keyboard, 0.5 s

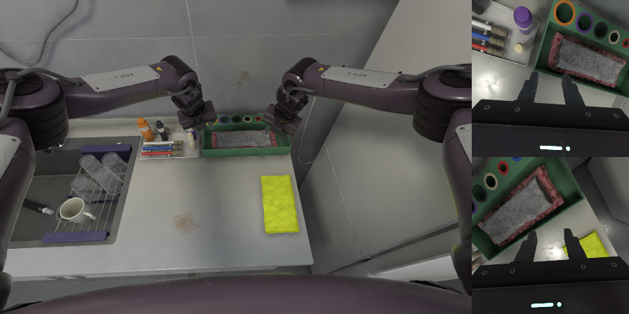R 136 613 510, -8 98 20, 88 16 -45, 44. L -110 597 523, 9 96 28, 95 -17 28, 39. Base. Camera 766, 0 83 56, 100 0 0

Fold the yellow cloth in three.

R> d5 f16 s34 k5 e16 L> a27 f4 s23 k3 q12 l1
